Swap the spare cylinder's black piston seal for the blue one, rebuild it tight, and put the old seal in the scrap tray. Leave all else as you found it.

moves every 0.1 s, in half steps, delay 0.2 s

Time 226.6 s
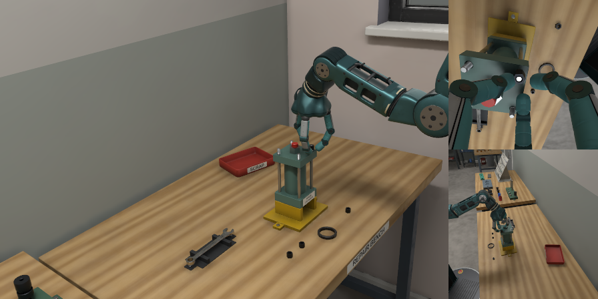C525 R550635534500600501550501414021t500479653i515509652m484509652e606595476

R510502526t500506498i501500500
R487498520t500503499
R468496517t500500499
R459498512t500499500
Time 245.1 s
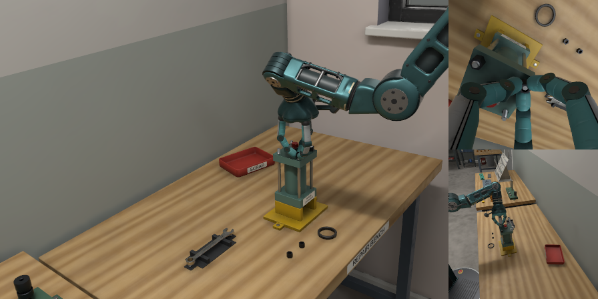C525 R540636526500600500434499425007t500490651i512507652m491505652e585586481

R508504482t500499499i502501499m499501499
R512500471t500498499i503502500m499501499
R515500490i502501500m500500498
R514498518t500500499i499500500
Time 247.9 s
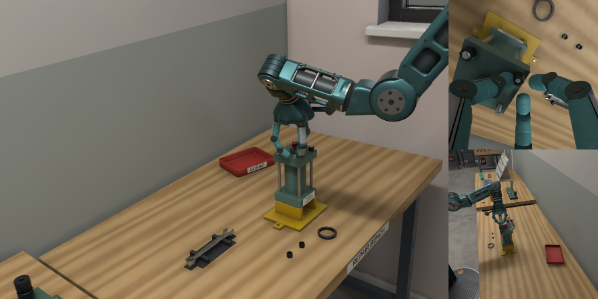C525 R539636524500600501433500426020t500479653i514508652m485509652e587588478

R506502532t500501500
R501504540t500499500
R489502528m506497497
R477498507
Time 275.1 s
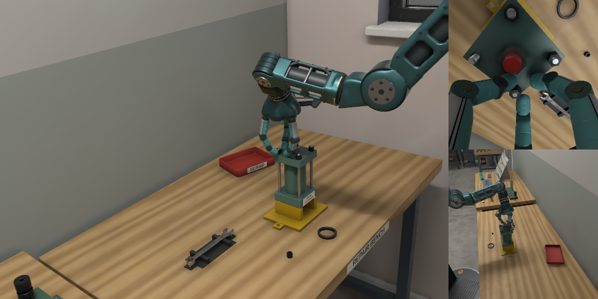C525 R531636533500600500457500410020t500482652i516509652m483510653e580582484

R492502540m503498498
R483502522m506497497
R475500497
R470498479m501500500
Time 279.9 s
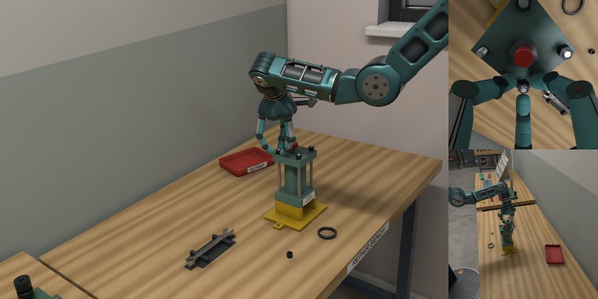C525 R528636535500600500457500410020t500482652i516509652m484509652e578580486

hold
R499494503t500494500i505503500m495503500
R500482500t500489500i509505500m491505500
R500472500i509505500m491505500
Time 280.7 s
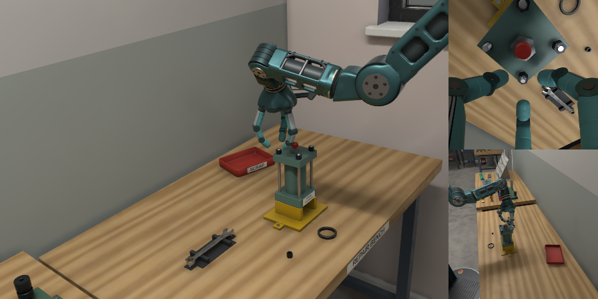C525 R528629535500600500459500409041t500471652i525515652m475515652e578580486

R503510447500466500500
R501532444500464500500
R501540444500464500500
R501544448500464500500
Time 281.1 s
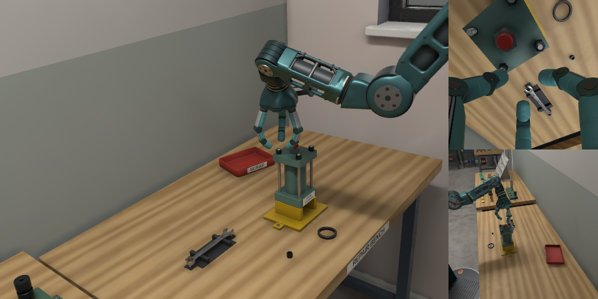C525 R528630524500600500483500402042t500471652i525515652m474515652e583586479

R502546450500464500500
R502546452500466500500
R501548452498466501500
R501550452498464501500
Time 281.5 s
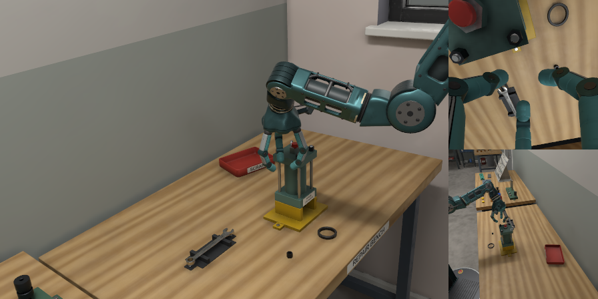C525 R528639515500600501506501400042t500471652i526515652m474515652e589590473

R502550452500464500500
R503550454500464500500
R501550454498464501500
R502552456498466501500
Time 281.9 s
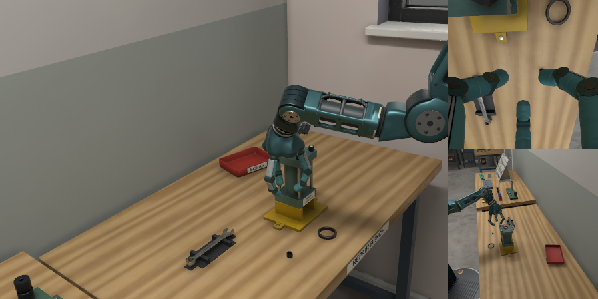C525 R528649504500600500533500406042t500471652i526515652m474515652e596594468

R502552456501466502500
R501552459501464502500
R501552459500464500500
R501548465500470500500
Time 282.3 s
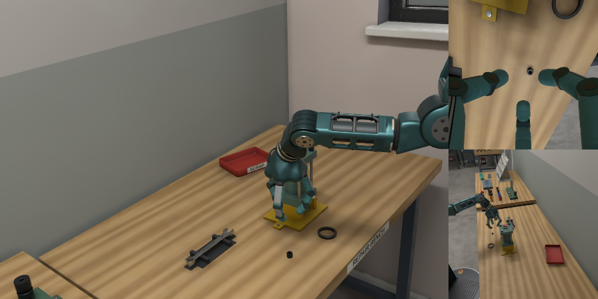C525 R528662493500600500560500420042t500471652i526515652m474515652e603596464

R501538476498476501500
R500524485498486501500
R500508496501494502500
R500500500
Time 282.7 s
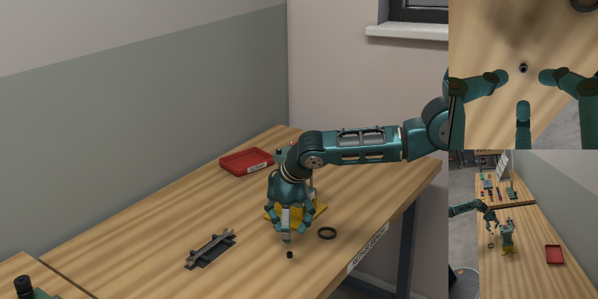C525 R529671487500600500573500432042t500471652i526515652m474515652e604596463

hold
R500500500
R500512500t500505500i496498500m504497500
R500534500
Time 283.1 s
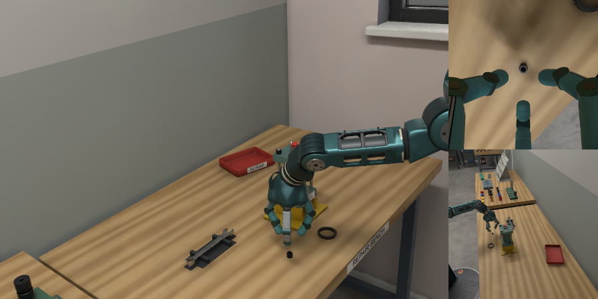C525 R529671487500600500574500433042t500471652i526515652m474515652e604597463

R500546500t500505500i496498500
R500544500t500505500i496498500m504497500
R500538500t500505500i496498500m504497500
R500530500t500505500i496498500m504497500
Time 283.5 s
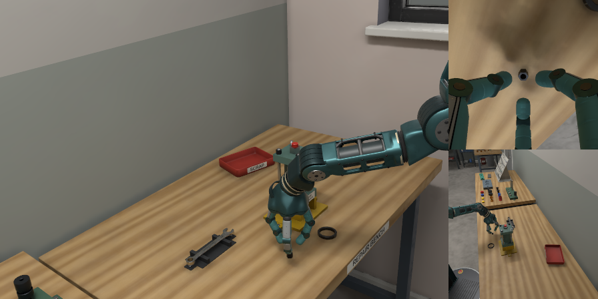C525 R529679487500600500574500433031t500477652i521512652m479512653e601596463

R500520500t500505500i496498500m505497500
R500512500t500505500i496498500m505497500
R500506500t500505500i496498500m505497500
Rt500505500i496498500m505497500
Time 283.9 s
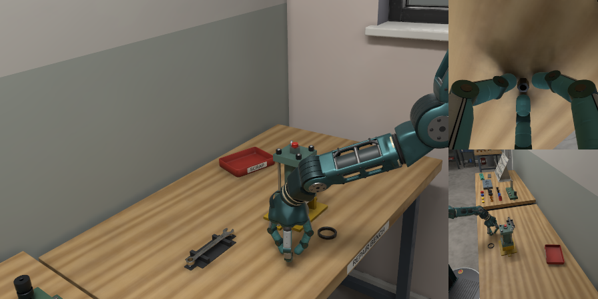C525 R529684487500600500574500433019t500483652i517510652m484509653e598595464

Rt500505500i496498500m505497500
Rt500505500i496498500m505497500
Rt500501500i499500500m501499500
Rt500508495i489494493m512493493
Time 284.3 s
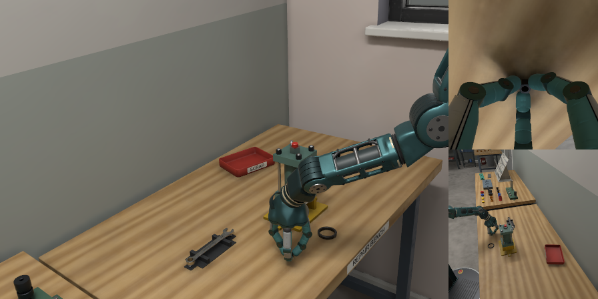C525 R528684487499600500574501433010t500488653i514508653m489507653e598595464

Rt500517489i478488485m522487484
Rt500523485i472484478m528484477
Rt500521486i473485480
Rt500521487m527485479
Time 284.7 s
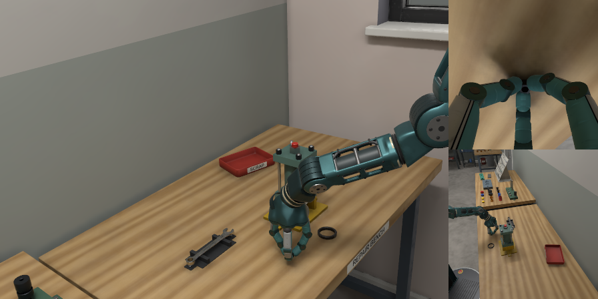C525 R529684487500600500574500433007t500490651i512507651m490506652e598595464

hold
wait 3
R502498499
hold
hold
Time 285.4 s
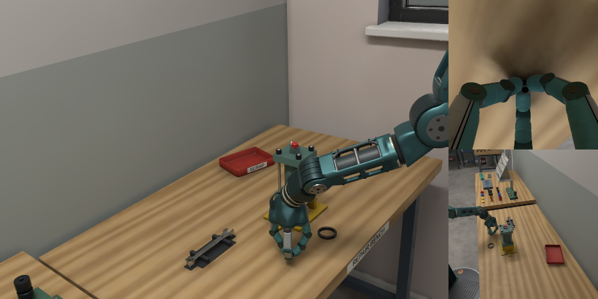C525 R528684487500600500574500433006t500490651i512507651m490506652e598595464

hold
R500482500
R500460500
R501434504499508498500
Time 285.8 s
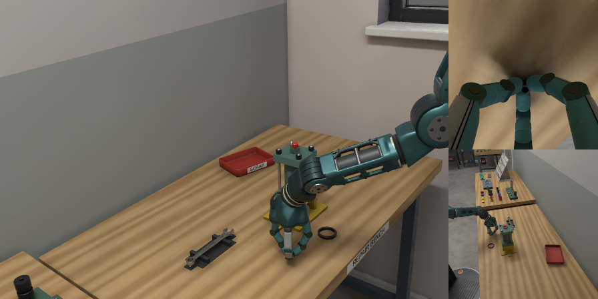C525 R529684487500600500574500433006t500490651i512507651m490506652e600595464

R502414510499518498500
R504402522500524500500
R505400535500526500500
R506402547499526498500
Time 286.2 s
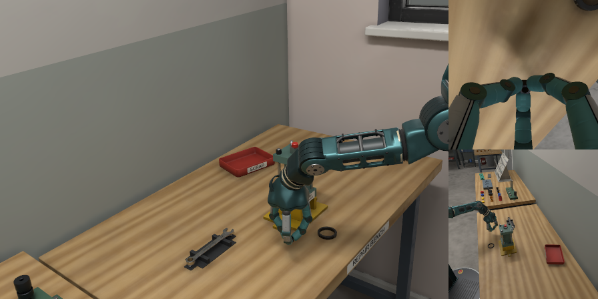C525 R529668489500600500568500426006t500490651i512507651m490506652e605597463

R508408557499526498500
R507414568500526500500
R509422576500526500500
R511430584499526498500
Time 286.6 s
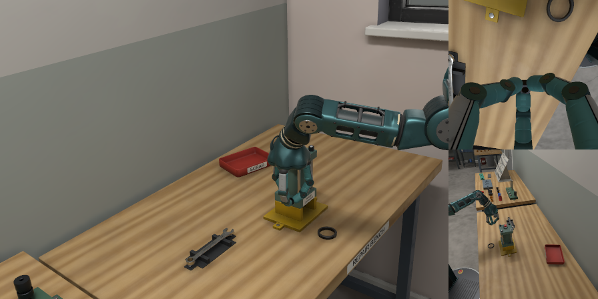C525 R531649498499600500554500416006t500490651i512507651m490506652e604596465

R511436588501526497500
R511444593502526499500
R513452598500526500500
R514464602499526498500
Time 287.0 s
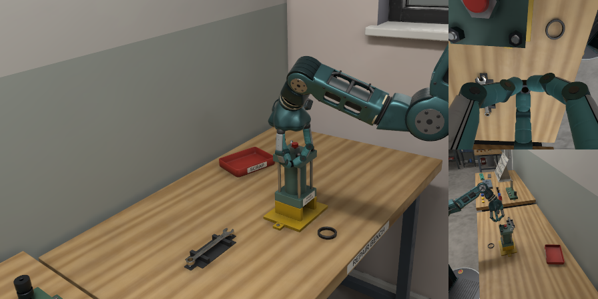C525 R533634515499600500536500407006t500490651i512507651m490506652e597594472

R514474602502524499500
R513498592502522499500
R510522574502520499500
R506532543502514499500
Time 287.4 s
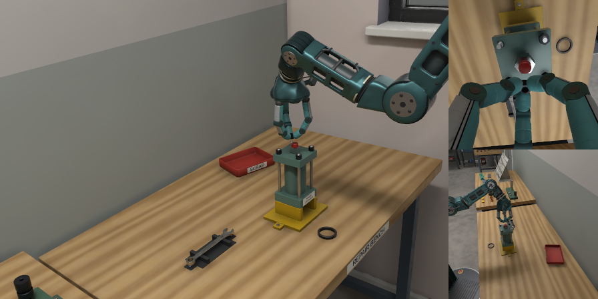C525 R537625537500600499518499402006t500490651i512507651m490506652e591588483

R501530513
R499518498
hold
hold
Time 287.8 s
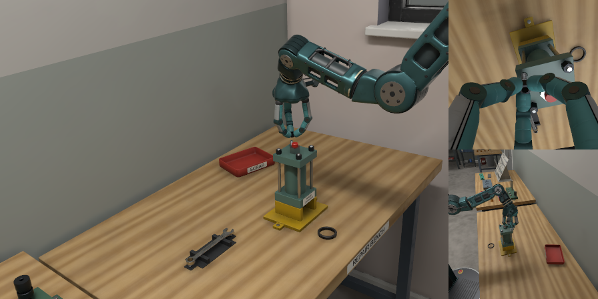C525 R538631548500600500507500400006t500490651i512507651m490506652e589586488

hold
hold
R499502503
R500504504
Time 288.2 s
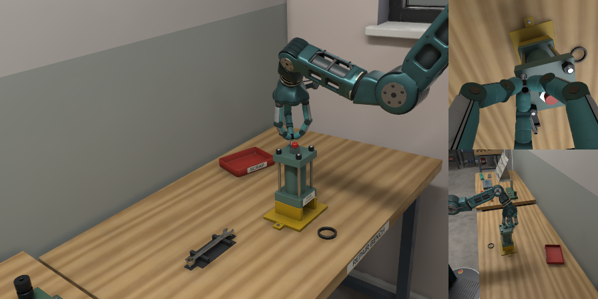C525 R538632547500600500508500400006t500490651i512507651m490506652e589586488

R499506503
R500508500
R500508500
R500510500
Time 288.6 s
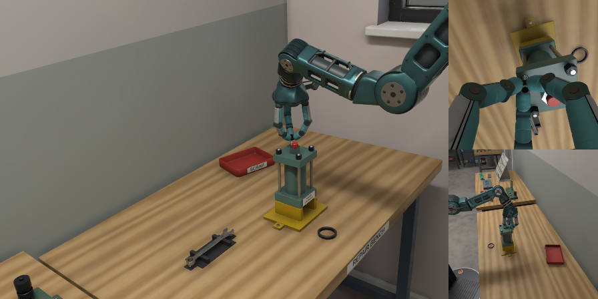C525 R538632548500600500508500400006t500490651i512507651m490506652e589586488

R500510500
R500510500
R500510500
R500508500
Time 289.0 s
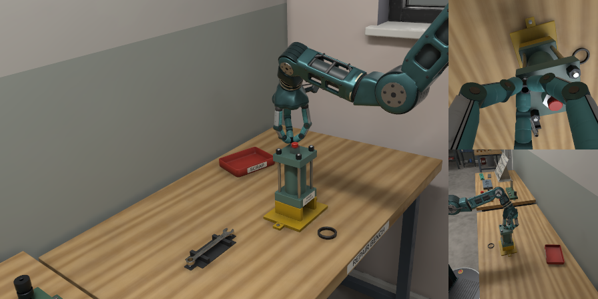C525 R538635548500600500508500400006t500490651i512507651m490506652e589586488

R501504502
hold
hold
R502502499t500510495i486492492m515492491
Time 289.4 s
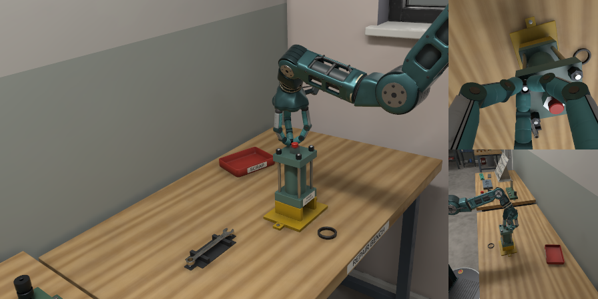C525 R538636548500600500508500400006t500490651i512507651m490506652e589586488

R505500496t500499500i499500500m501500500
Ri501500500m499500500
R505502496t500499500i502501500m499501500
R518502491t500499499m499501499
R529500486t500499499i503501500m499501499
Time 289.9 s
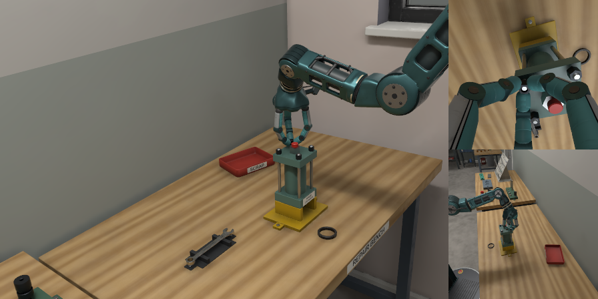C525 R538636547500600500508500400011t500488652i513507652m488507653e590586487

R520500501t500500498i501501500m499500499
R495498521i499500500
R480500531t500498500i499500500m499501500
R472498533501500502500
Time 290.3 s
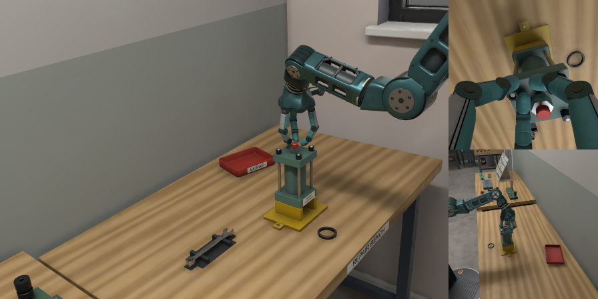C525 R542636547500600500508500400016t500486651i515509652m485509652e592587487

R473500513m504497498
R477500485m504498498
R485498467m501499500
R488500458
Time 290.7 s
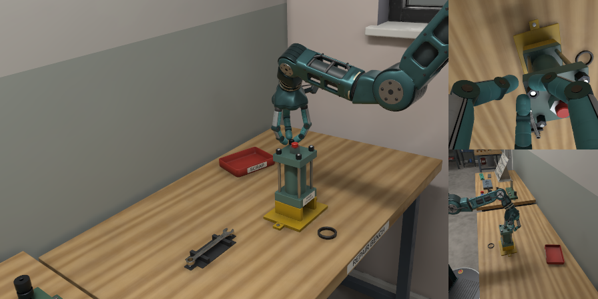C525 R537636551500600500508500400018t500484651i516509652m485509652e588585490

R503498469i495497498
R521500487
R536504503t500501500i499500500
R545504510t500504499
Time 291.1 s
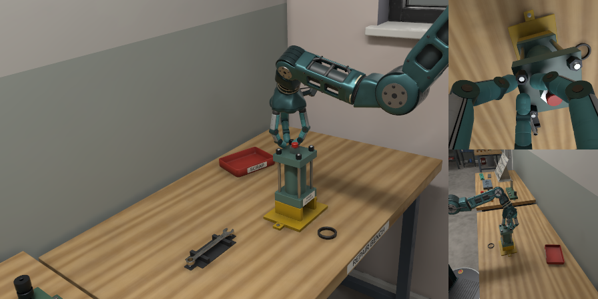C525 R536635544499600501508501400019t500481652i514508652m485509652e590587486

R531502518t500506498
R503498525t500506498
R481498527t500501500
R469498530t500499500m503498498
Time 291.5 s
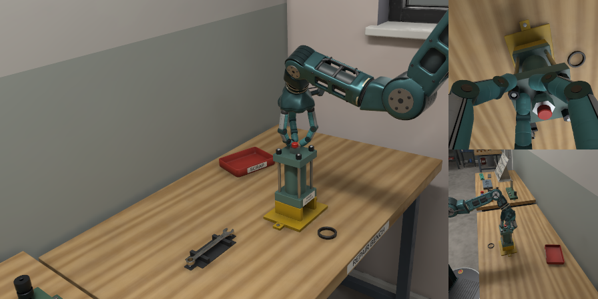C525 R542636547499600499508499400018t500484652i514508652m483510653e592587487

R471502514m505497497
R478502487m504498498
R485498467i499500500m501499500
R490498459i497498499
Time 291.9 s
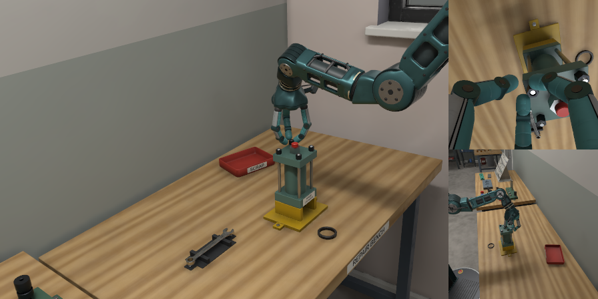C525 R537636551500600500508500400018t500484652i515509652m484509652e588585490

R503498469i495497498m499500501
R520502486
R535504501
R543504511t500504499i501500500
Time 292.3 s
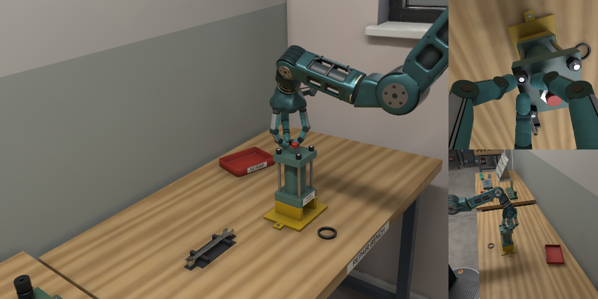C525 R536635544499600500508500400019t500482652i515509652m485509652e589586486

R531502518t500506498
R503498525t500505498
R481498527t500501500
R471500529t500499500m503498498
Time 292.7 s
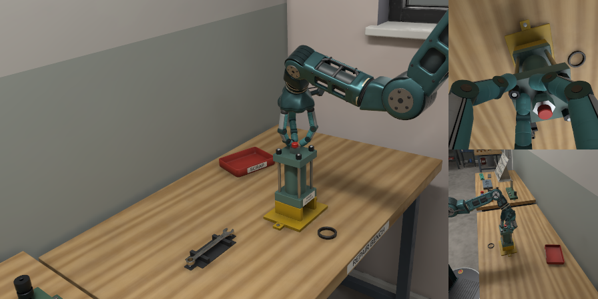C525 R542636547499600499508499400019t500483652i515509652m483510653e592587487

R470502512m505497497
R478502487t500499500
R486498469m501500500
R490498459i495497499
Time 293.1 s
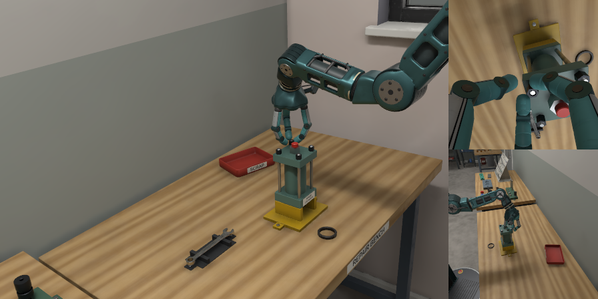C525 R537636550500600500508500400020t500483652i517510652m484509652e588585490

R503498469
R521502487
R536504503t500501500i499500500
R543504511i501500500
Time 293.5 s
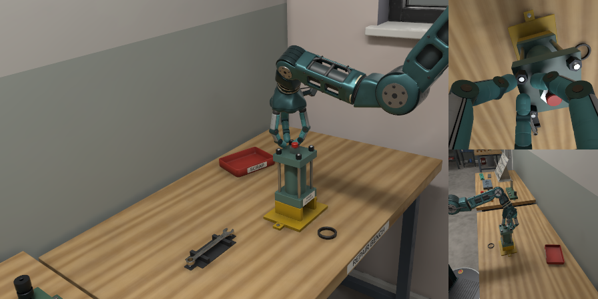C525 R536635544499600501508501400020t500480653i515509652m485509652e590587486

R528502517t500506499
R501498523t500504499
R481498527t500501500
R471498529t500499500
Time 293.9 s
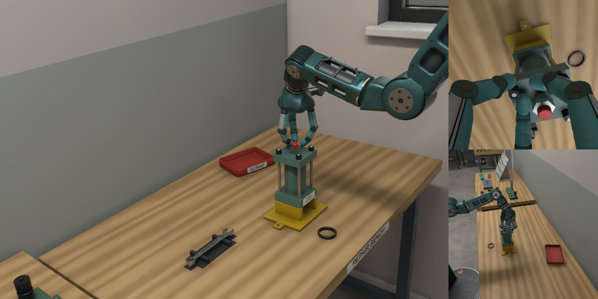C525 R542636547499600499508499400019t500483652i515509652m483510653e592587487

R472502511
R478502487m503498499
R486498469m501500500
R489496461
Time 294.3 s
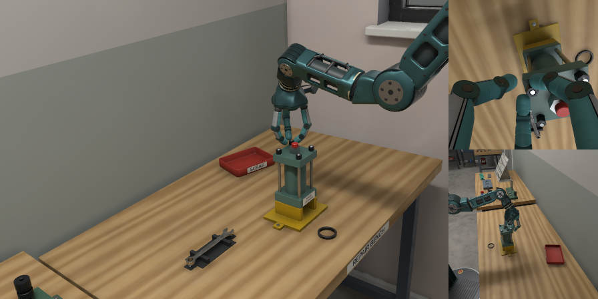C525 R537636550500600500508500400021t500482652i518511653m484509652e588585489

R504498473i494497498
R523502489i497498499
R536504503i499500500
R542504509
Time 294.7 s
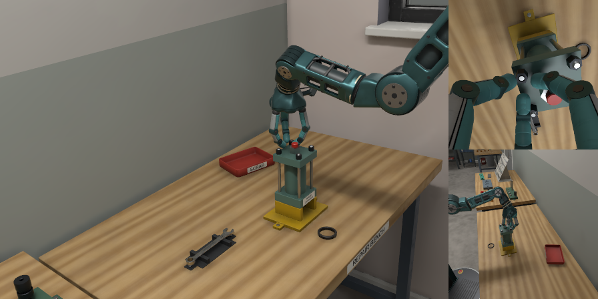C525 R536635544499600500508500400020t500481653i516509653m485509652e589586487

R528502517t500505498
R501498525t500504498
R479498528t500501500
R469498530
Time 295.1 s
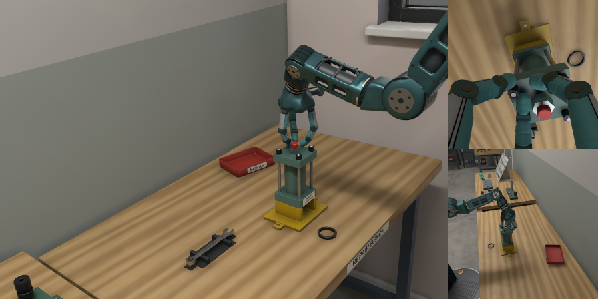C525 R542636546499600500508500400019t500482653i515509652m484509653e593588486

R472502511t500499501m505497498
R480502487
R485498467m501500500
R488496459i496498498
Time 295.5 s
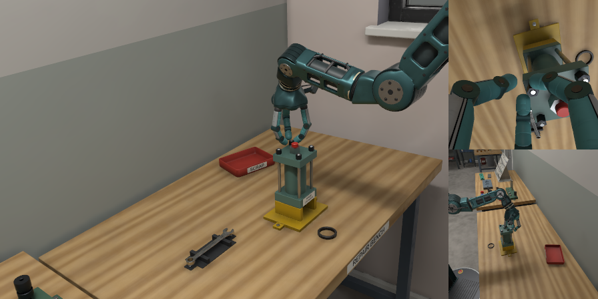C525 R537636550500600500508500400020t500482653i516510653m484509653e588585490

R503498471i495497498
R523502489
R536504503t500501499i499500500
R543504511
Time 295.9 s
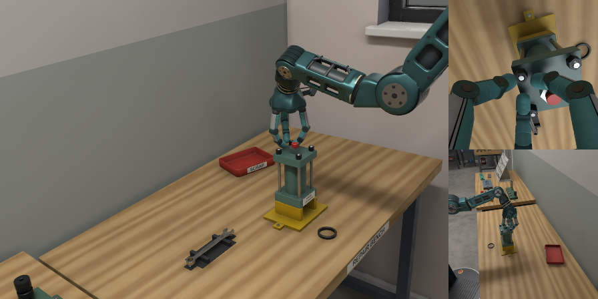C525 R536635544499600501508501400020t500480654i515509652m485509653e590587486

R528502517t500506498
R501498525
R479498528t500501500i501500500
R471498529t500499500
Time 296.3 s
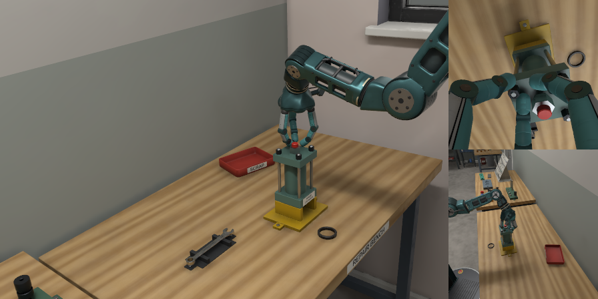C525 R542636547499600499508499400020t500482652i515509652m483510653e592587487

R481502507m504497497
R499502481
R506500476m501500499
Rm499500501
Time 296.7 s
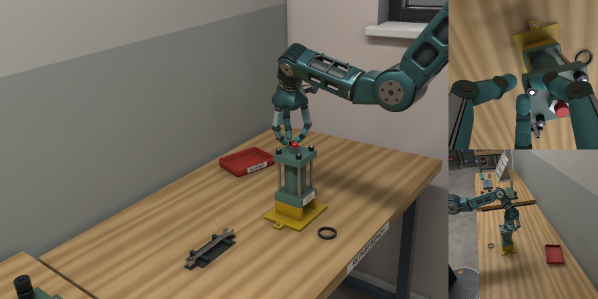C525 R538636549500600500508500400020t500482652i516509653m485509652e590586488

hold
hold
hold
hold
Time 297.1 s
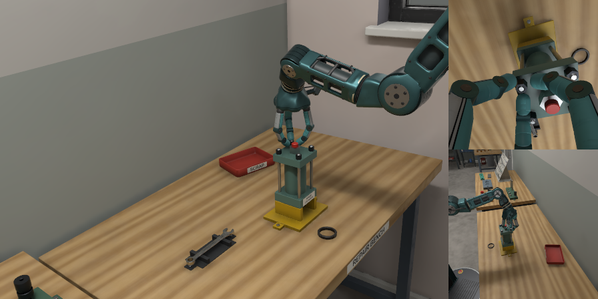C525 R538636547499600500508500400020t500482652i516509652m484509653e590586487

hold
R503498501
hold
hold
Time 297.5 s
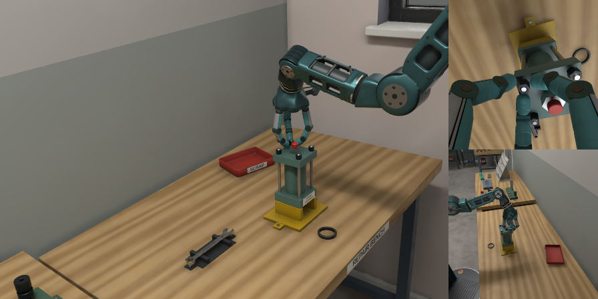C525 R538636547500600500508500400020t500482652i516509652m484509653e590586488

R498502501
hold
R509500496
R525500488
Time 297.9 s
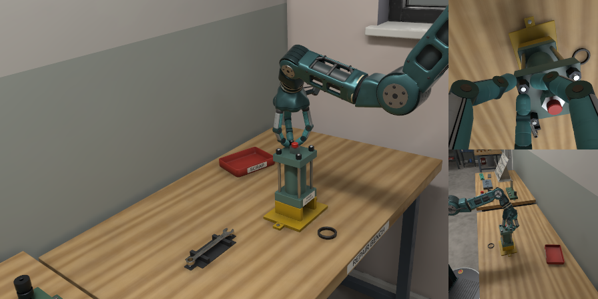C525 R538636547500600500508500400020t500482652i516509652m484509653e590586488

R524502495
R505502513
R487500527
R476500533
